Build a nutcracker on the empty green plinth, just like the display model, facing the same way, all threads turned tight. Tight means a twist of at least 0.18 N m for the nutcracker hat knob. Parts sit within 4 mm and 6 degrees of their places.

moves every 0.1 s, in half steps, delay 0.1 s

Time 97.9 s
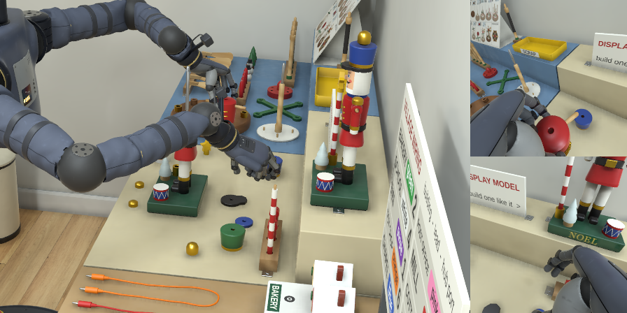C525 R525700662505588547599500489059t515509624i523583625m506583626r490540566l479539559e440665586 L507681733531590469430500429035t515488624i515422625m506455563r490459557l478459552e438645802

L513420464500536500500r500498499l500499499
L512424462500538500500e503468492
L509426459500538500500e506470489
L504426457500538500500e509474485
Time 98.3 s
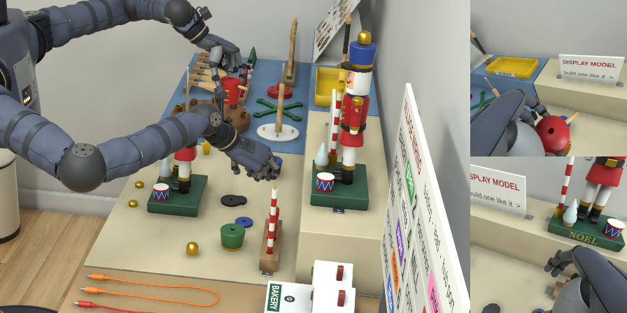C525 R525700662505588547599500489059t515509624i523583625m506583626r490540566l479539559e440665586 L510664725521590462412500452035t515488624i515422625m506455563r490457556l478458551e439639800

L497428456500536500500e507470486
L491430454500536500500
L482430453500538500500
L475430452497538499500
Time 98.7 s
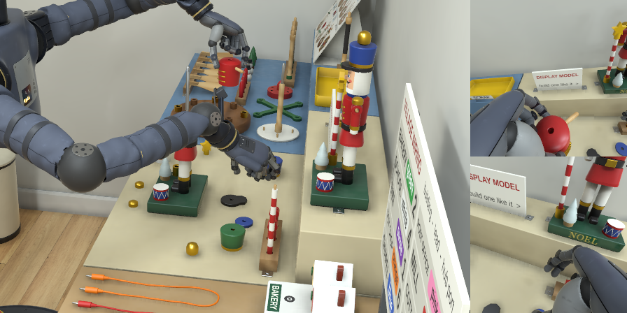C525 R525700662505588547599500489059t515509624i523583625m506583626r490540566l479539559e440665586 L507648714509590458402500479035t515488624i515422625m506455563r490457556l478458551e441633796

L466432449497536499500
L455432445500536500500
L448436444500536500500
L443440442500538500500
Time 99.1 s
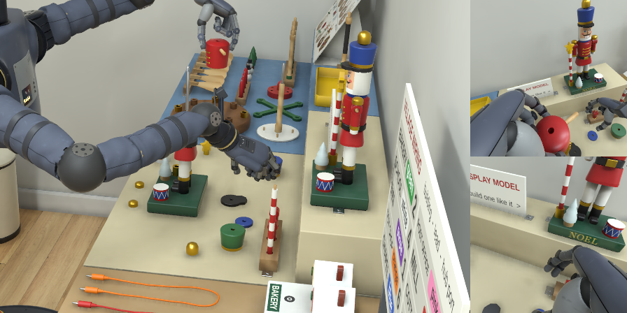C525 R525700662505588547599500489059t515509624i523583625m506583626r490540566l479539559e440665586 L498634702497590457400500506035t515488624i515422625m506455563r490457556l478458551e444627790

L442454444500538500500
L444472450498536501500e509486479
L458502463498528501500
L475526478500520500500
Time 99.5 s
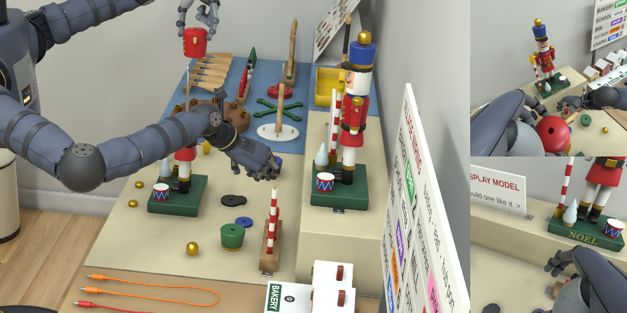C525 R525700662505588547599500489059t515509624i523583625m506583626r490540566l479539559e440665586 L486628691486590459405500532035t515488624i516422625m506455563r490457556l478458551e446625786

L490524491501512502500
hold
L500500500498500501500
hold
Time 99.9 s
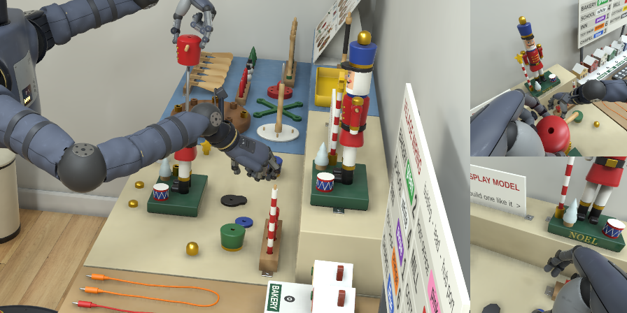C525 R525700662505588547599500489059t515509624i523583625m506583626r490540566l479539559e440665586 L485631690483590460407499537035t515488624i516422625m506455563r490457556l478458551e447627786

hold
L499506498
L499516498
L500520500
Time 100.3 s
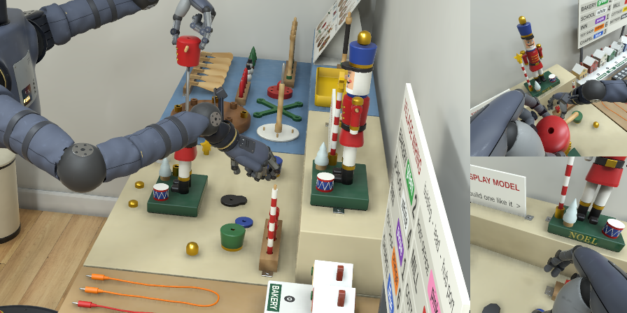C525 R525700662505588547599500489059t515509624i523583625m506583626r490540566l479539559e440665586 L484633690483590460407499537035t515488624i516422625m506455563r490457556l478458551e447628786

L500520500
L498532501
L498546501
L500560500
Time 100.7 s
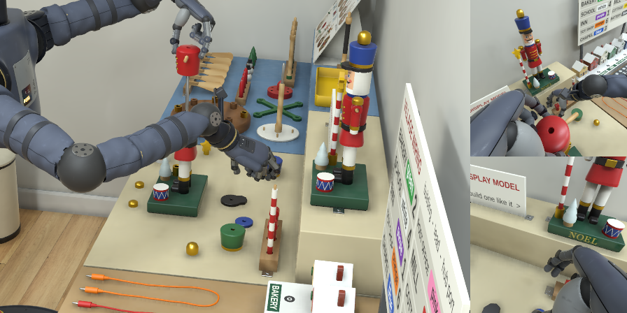C525 R525700662505588547599500489059t515509624i523583625m506583626r490540566l479539559e440665586 L484640690483590460407500537035t515488624i516422625m506455563r490457556l478458551e447632788

L500568500
L499570498
L499570498e494528516
L500570500
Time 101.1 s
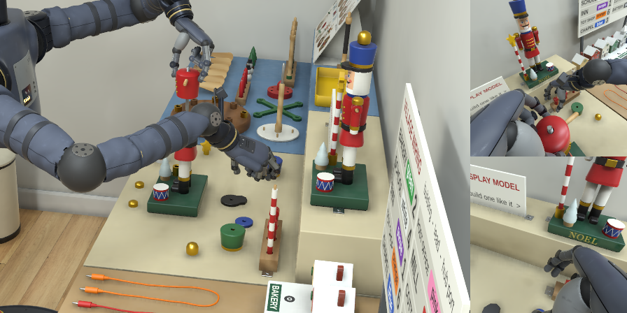C525 R525700662505588547599500489059t515509624i523583625m506583626r490540566l479539559e440665586 L484656690483590460407499537035t515488624i516422625m506455563r490457556l478458551e446640791

L500570500
L500570500
L500570500
L499562498
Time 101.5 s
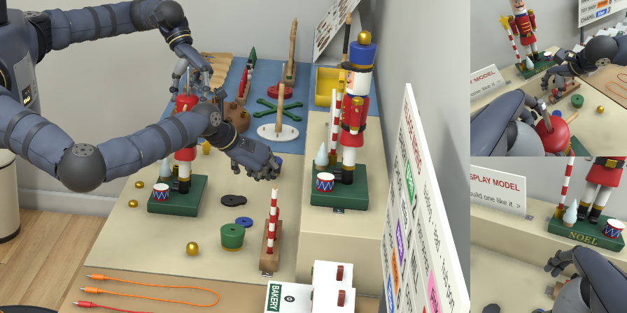C525 R525700663505588547599500489059t515509624i523583625m506583626r490540566l479539559e440665586 L485671690483590460407499537035t515488624i516422625m506455563r490457556l478458551e445647793

L499552498
L498538501
L500522500
L500510500
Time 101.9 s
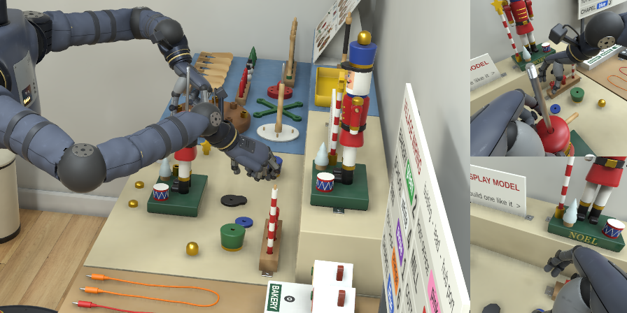C525 R525700663505588547599500489059t515509624i523583625m506583626r490540566l479539559e440665586 L484680690483590459407499537035t515488624i515422625m506455563r490457556l478458551e444652794

hold
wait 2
Ri500501500
Rt500495501i499507501m499489496
Rt500487501i495515501m499470480
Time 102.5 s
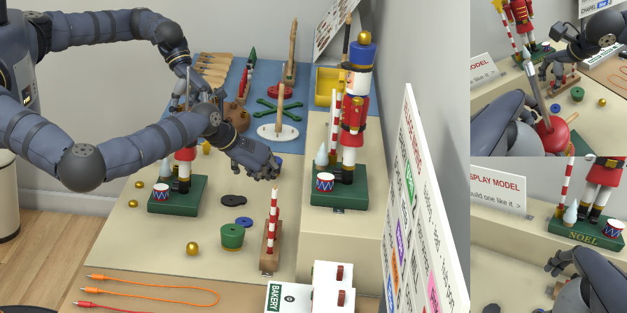C525 R525700663505588547599500489060t515508625i523586626m506581625r490540566l479539559e440665586 L484680690484590459407500537035t515488624i516422625m506455563r490457556l478458551e444652794

Rt500482499i494516499m500464462
Rt500484498i494514497m501474459
Ri496507498
hold
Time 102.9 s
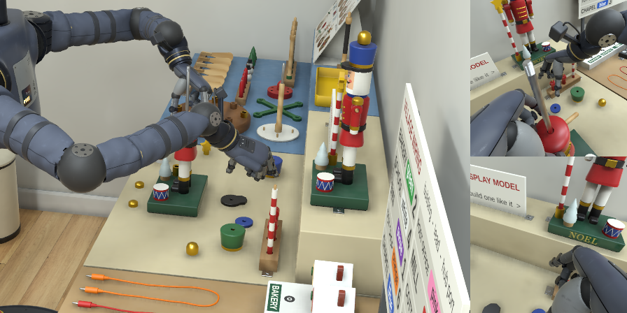C525 R525700663505588547599500489071t515488623i516604624m506544581r490540566l479539559e440665586 L484680690484590459407500537035t515488624i516422625m506455563r490457556l478458551e444652794

Rm500499494
Rm500500496
R498512501500498500500t500511502i500487502 Lt501490499i500509499
R493540503497488499500t500516501i500482498 L499504498500498500500t500498500i500502500
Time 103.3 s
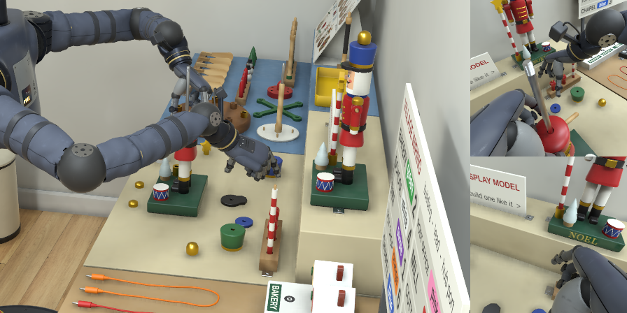C525 R525701663505588547599500490068t515490623i515602624m506543575r490540566l479539559e440666586 L484680690484590459407500537035t515489624i515422625m506455563r490457556l478458551e444652794

R490568502496478500500t500515498i500484495 Lt500501500i500499500
R489588500494474500500t500511493i500489488 Lt500502500i500498500
R490592502494474500500t500509488i500496492e495528509 L502502504t500503500i500497500
R494576500496480500500t500503495i500496493 L506502515t500505500i500493500m500500502r500501501l500501501
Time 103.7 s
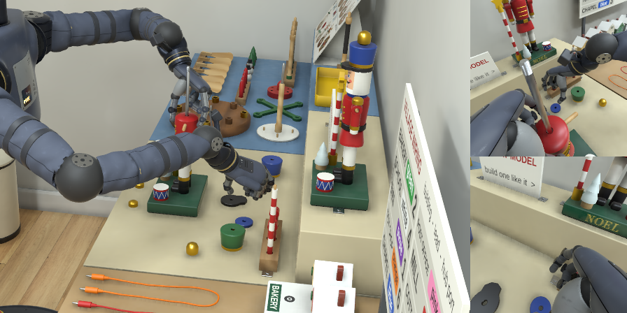C525 R522719663496590543600500508039t515509618i516582615m506543575r490540566l479539559e438672587 L485681690484590459407499536039t515492624i515419625m506455563r490457556l478458551e444652794

R498550501497488499500t500504493i500498496 L511508532500502500500t500506500i500492500m500501506r500501502
R498524501t500503498i500497499m500500499 L515524552t500503500m500502507r500502506l501502505
Rt500501497i500500499 L508538566m500501507r500501504l501501503
Rt500501500i500498499 L486550569t500499500m500500505r500501507l501501506
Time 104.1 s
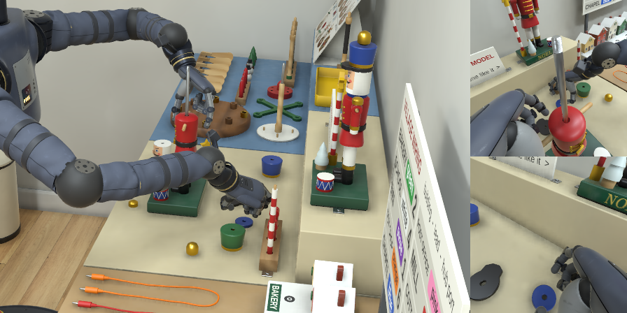C525 R522725663494591542599500513034t515513612i516580612m506543574r490540566l479539559e438675588 L487686700483590460407499537047t515496624i515412625m506457570r490459560l478460555e438655801

Rt500505499i500495498m500500498r500500498l500501498 L458554561m500500504e436512559
Rt500501499i499500500m500500501r500500501l500501500 L436550549r500501504l500501504
Rt500500497i500502500m500500501r500500501l500500501 L430542536
L444534526499500498500r500500501
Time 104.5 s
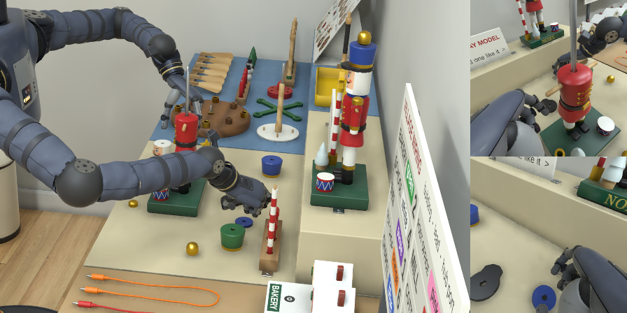C525 R522725663494591542599500513032t515514611i515579611m506543574r490540566l478539559e438674588 L475697711484590459407500537046t515495624i515412625m506457574r490460565l478461559e424657813

L464524517
L483512507
hold
hold
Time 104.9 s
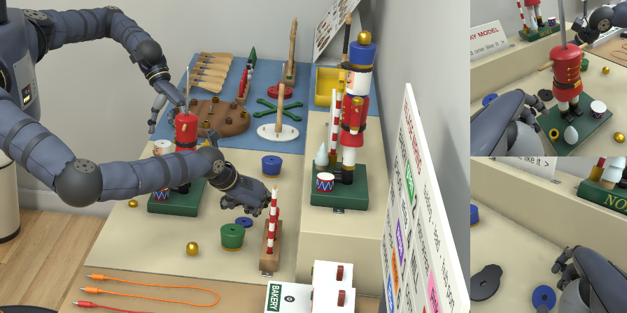C525 R522725663495591542599500513033t515514609i516580610m506543574r490540566l478539560e438674588 L470700714485590459407501537046t515495624i515412625m506457574r490460566l478461559e419658816

hold
R499524503
R499546503t501503497i501496497
R498552501t501504497
